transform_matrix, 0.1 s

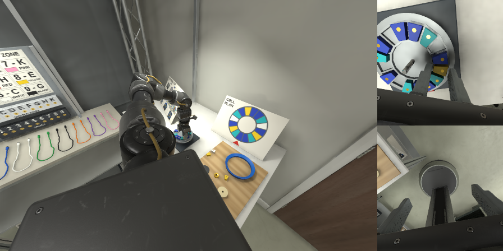R 304 -88 332, 0 0 -100, 0 -100 0, 110. L 301 660 75, 0 0 -100, -4 -100 0, 30. Base. Head 67 41. Camera 83 78 720, 29 69 -66, 92 -39 0
right matrix: 1.000 -0.001 0.000 0.304 -0.001 -1.000 0.000 -0.088 0.000 0.000 -1.000 0.332; gripper: 0.110
left matrix: 0.999 -0.037 0.004 0.301 -0.037 -0.999 0.000 0.660 0.004 0.000 -1.000 0.075; gripper: 0.030
base: 0.000 0.000 0.000
head: 1.170 0.718

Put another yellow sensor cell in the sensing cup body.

right matrix: 1.000 -0.001 0.001 0.304 -0.001 -1.000 0.000 -0.088 0.001 0.000 -1.000 0.332
left matrix: 0.998 -0.063 0.004 0.305 -0.063 -0.998 -0.001 0.647 0.004 0.000 -1.000 0.091; gripper: 0.034
